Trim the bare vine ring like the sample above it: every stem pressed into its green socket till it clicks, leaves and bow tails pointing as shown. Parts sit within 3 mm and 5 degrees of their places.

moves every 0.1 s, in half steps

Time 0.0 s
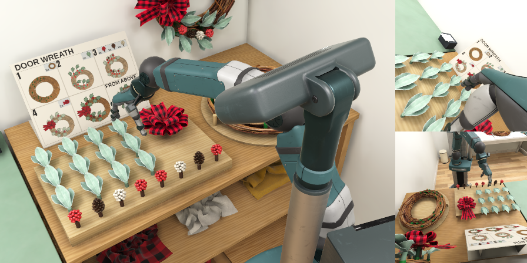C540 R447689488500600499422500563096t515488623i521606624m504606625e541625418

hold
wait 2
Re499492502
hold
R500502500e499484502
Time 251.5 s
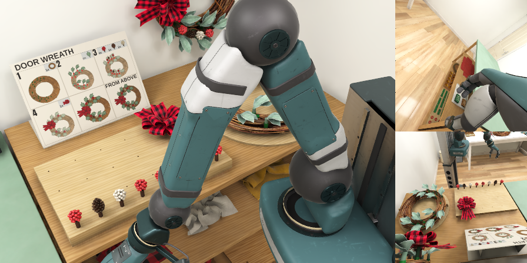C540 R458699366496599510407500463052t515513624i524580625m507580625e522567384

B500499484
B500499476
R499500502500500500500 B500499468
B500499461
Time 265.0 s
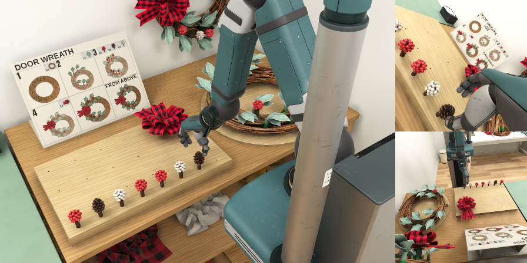C540 R494711486507599508426500568052t515513624i524580625m507580625e530574446

R507538510
R505538506502502501500
R503536502
R502530501
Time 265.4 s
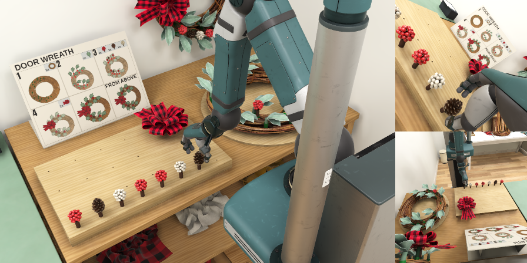C540 R496720487507599508427499569052t515513624i524580625m507580625e526580453

R500518500
hold
hold
hold
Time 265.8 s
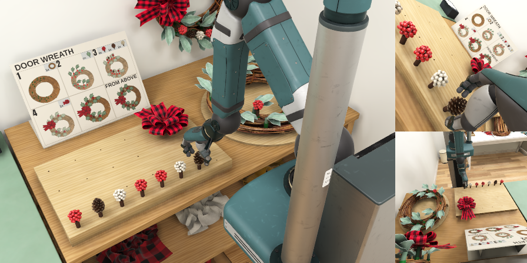C540 R496722487507599508427499569052t515513624i524580625m507580625e525582454

Rt500505500i500495500m500495500
hold
Ri500495500m500495500
Rt500504500i500495500m500495500
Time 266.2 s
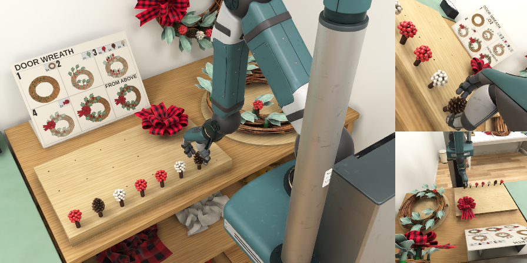C540 R496722487507599508427499569042t515518624i524575625m507575625e525582454

Ri500495500m500495500
Rt500503500i500495500m500495500
Rt500503500i500495500m500495500
Rt500504500i500495500m500495500
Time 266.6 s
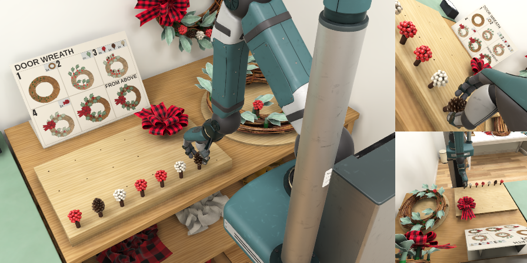C540 R496722487507599508427499569033t515521624i524569625m507569625e525582454

Ri500495500m500495500
Rt500499500i500495500m499500500
Ri500495500m500501500
Rt500502500i500499500m500499500
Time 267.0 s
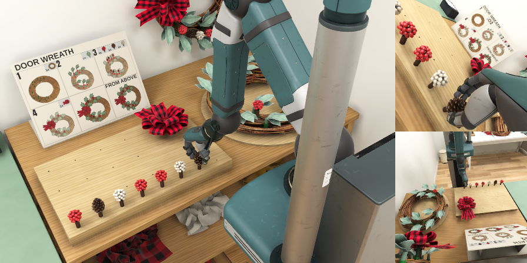C540 R495722487507599508427499569031t515520624i524565626m506568625e525582454

Rt500508499i499499499m500496499
Ri499498499
Rt500506499
Ri500497499m500496499
Rt500507499i500496499
hold
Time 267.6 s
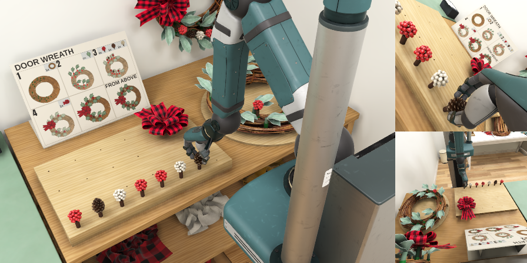C540 R496722487507599508427499569029t515522624i524565625m506567625e525582454

hold
R500478500
R500458500
R500456500
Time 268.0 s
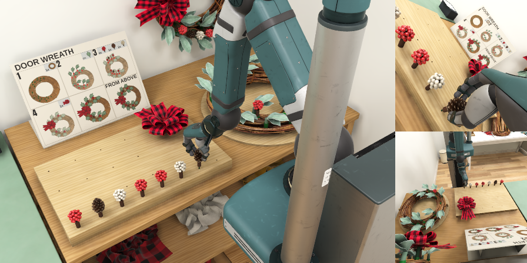C540 R495717487507599508427499569028t515522624i524564625m507567626e527579451

R500460500
R500448500
R502430501
R503414502
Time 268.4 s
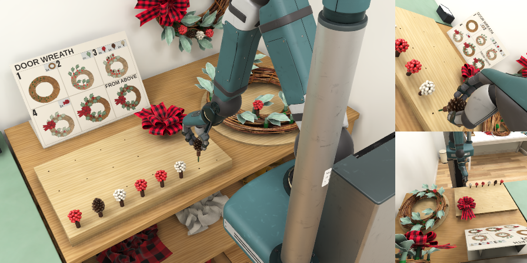C540 R496705487507599508427499569028t515522624i524564625m507567626e535570442

R508406506498502499500
R525410523498508499500m500496498
R548420542501516498500t501509498m500495498
R571448562501522498500t501510498
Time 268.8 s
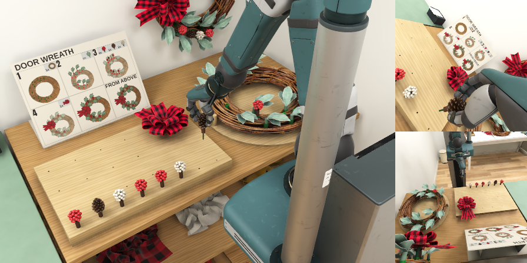C540 R501686492508599508432499573028t515522624i524564625m507567625e549562427

R585476577500528497500i499496499
R594492585500530497500t501510498
R601500588502530497500
R606502589502530497500
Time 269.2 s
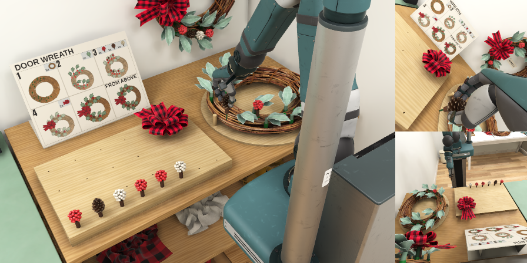C540 R520683509511599506449500586028t515523624i524564625m507567625e553562430

R608502590501530498500
R608502590500532500500
R607504587500530500500
R603512582502528501500
